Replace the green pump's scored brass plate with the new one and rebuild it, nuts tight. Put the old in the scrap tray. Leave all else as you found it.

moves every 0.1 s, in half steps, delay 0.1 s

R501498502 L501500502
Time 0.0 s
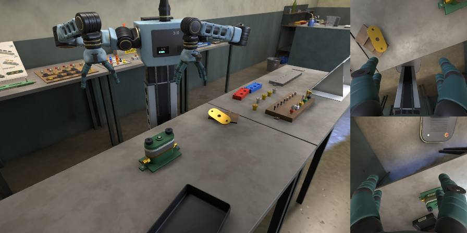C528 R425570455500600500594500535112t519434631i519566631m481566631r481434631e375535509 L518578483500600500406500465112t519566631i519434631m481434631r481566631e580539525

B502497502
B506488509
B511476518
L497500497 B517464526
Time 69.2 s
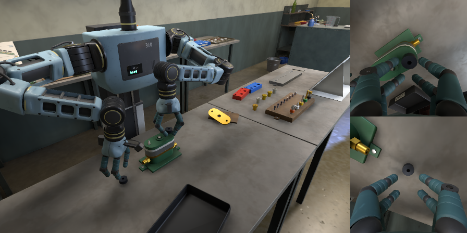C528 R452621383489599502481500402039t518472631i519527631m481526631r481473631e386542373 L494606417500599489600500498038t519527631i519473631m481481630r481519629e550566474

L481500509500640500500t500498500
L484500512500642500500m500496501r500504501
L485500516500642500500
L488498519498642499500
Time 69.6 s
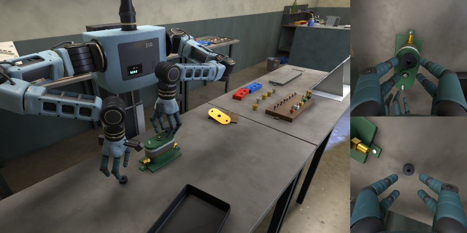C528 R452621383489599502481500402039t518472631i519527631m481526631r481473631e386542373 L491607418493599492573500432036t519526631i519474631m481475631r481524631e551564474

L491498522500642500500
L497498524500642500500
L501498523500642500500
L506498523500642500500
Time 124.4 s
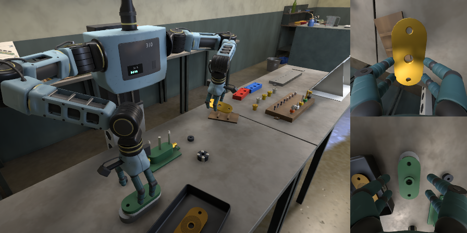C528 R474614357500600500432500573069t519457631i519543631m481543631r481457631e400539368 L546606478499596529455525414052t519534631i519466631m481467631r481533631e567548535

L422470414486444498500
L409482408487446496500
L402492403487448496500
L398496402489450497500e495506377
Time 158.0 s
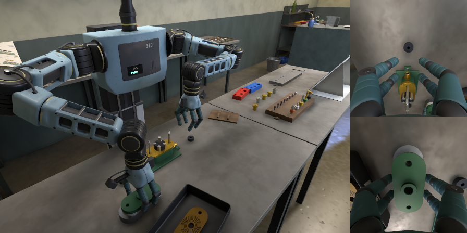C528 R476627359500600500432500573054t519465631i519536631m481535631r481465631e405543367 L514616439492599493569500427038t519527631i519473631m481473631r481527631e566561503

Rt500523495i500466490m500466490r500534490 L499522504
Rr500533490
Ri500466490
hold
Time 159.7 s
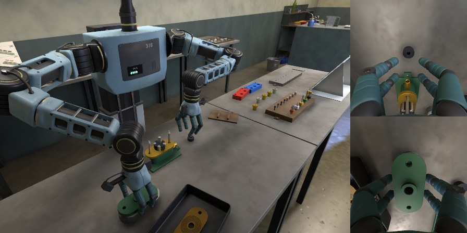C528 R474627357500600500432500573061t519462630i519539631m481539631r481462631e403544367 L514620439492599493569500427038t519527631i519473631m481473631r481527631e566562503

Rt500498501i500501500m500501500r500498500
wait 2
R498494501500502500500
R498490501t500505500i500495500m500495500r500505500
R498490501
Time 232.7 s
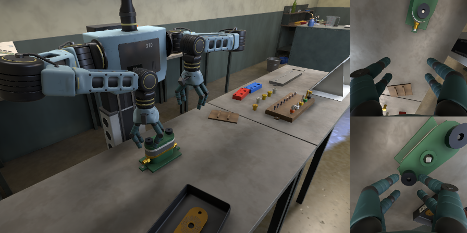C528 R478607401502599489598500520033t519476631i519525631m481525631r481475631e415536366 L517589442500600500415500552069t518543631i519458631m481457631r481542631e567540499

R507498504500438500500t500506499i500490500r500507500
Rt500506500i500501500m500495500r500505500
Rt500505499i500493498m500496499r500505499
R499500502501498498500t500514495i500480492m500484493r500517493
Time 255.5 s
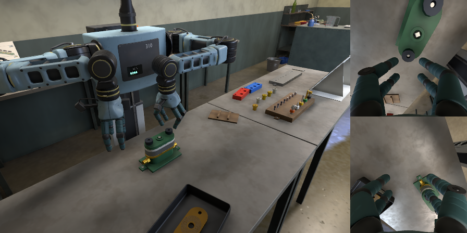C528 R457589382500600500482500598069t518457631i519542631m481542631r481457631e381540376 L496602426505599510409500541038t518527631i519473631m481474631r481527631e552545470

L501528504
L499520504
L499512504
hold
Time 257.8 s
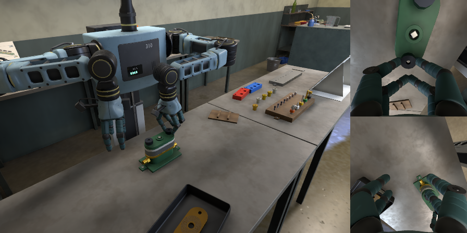C528 R457589382500600500482500598069t518457631i519542631m481542631r481457631e381540376 L497608425507599508424500565021t520518630i519481630m481495626r481505626e551547470

hold
L501498502500508500500
hold
hold
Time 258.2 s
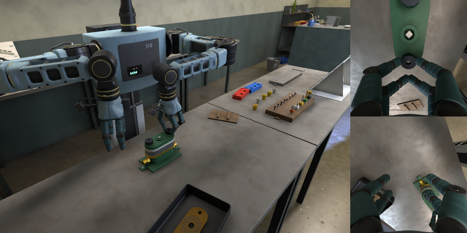C528 R457589382500600500482500598069t518457631i519542631m481542631r481457631e381540376 L498607425508599508431500572021t520518630i519481631m481495626r481505626e551546470

Lt499477490i501535481m500521486r500479486
Lt499492497i500513495m500508496r500492496
Lt500501500i500499500m500499500r500501500
Lt500503500i500497500m500497500r500503500
Lt500505500i500495500m500495500r500504500
Lt499509501i500491500m500485503r500514503
Lt498509501i500493500m500484504r500516504
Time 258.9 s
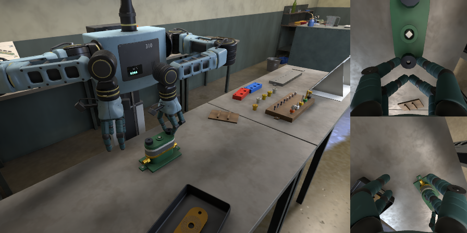C528 R457589382500600500482500598069t518457631i519542631m481542631r481457631e381540376 L498607425508599507431500572029t520522630i519477631m481491626r481509626e551546470

Lt499504501i500497500m500485504r500515504
Lt499500500m500490502r500510502
Lm500494501r500506501
L501496502
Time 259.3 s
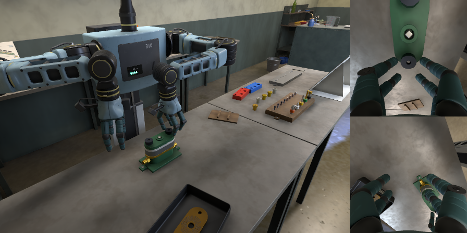C528 R457589382500600500482500598069t518457631i519542631m481542631r481457631e381540376 L498607425508599507431500572040t519528631i519472631m481475630r481525630e551546470

L501476502m500498501
L501454504500498500500
L507434511499488502500
L517428520497472503500t500506500i500494500m500494500r500507500e518460522
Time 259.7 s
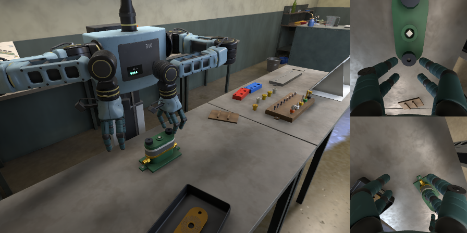C528 R457589382500600500482500598069t518457631i519542631m481542631r481457631e381540376 L498603425508599507430500572039t519527631i519472631m481473631r481527631e552543471

L539436537494442505500t500516500i500485500m500484500r500516500e539468550
L557450553493414504500t500515500m500485500
L572468566492394506500r500511500
L575476569491388503500
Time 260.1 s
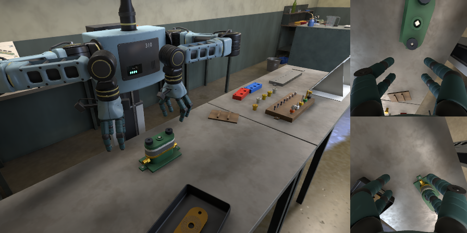C528 R457589382500600500482500598069t518457631i519542631m481542631r481457631e381539376 L505592431503600506410500543065t519541631i519460631m481460631r481539631e561539483

L568482565491394501500
L556484555492410500500
L537490536496440499500
L518496518498470499500
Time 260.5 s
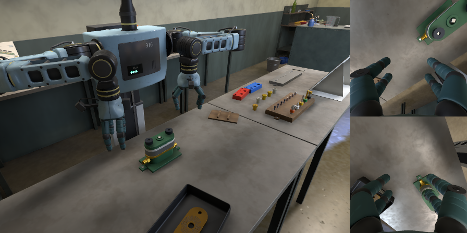C528 R457589382500600500482500598069t518457631i519542631m481542631r481457631e381539376 L516589441499600500401499484069t519543631i519458631m481457631r481542631e567538499

hold
hold
hold
R499498504
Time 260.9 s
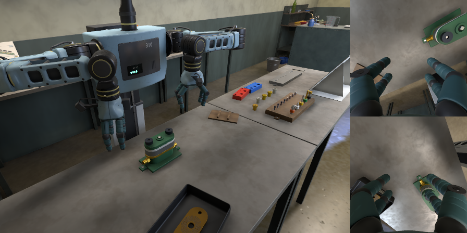C528 R457589382500600500482500598069t518457631i519542631m481542631r481457631e381539376 L517589442500600500403500476069t519543631i519458631m481457631r481542631e568538500

hold
hold
hold
hold
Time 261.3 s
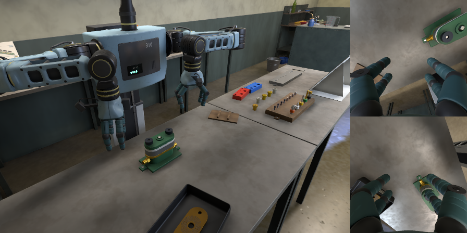C528 R457589382500600500482500598069t518457631i519542631m481542631r481457631e381539376 L517589442500600500403500477069t519543631i519458631m481457631r481542631e568538500

hold
hold
hold
hold
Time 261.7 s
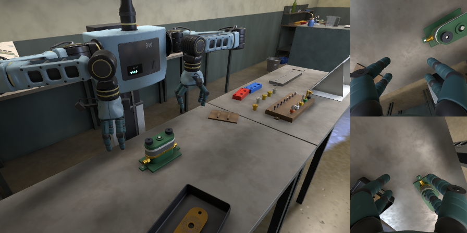C528 R457589382500600500482500598069t518457631i519542631m481542631r481457631e381539376 L517589442500600500403500477069t519543631i519458631m481457631r481542631e568538500

hold
hold
hold
hold
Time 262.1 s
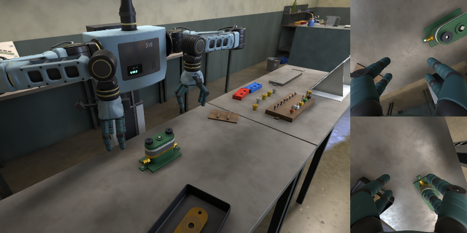C528 R457589382500600500482500598069t518457631i519542631m481542631r481457631e381539376 L517589442500600500403500477069t519543631i519458631m481457631r481542631e568538500

done
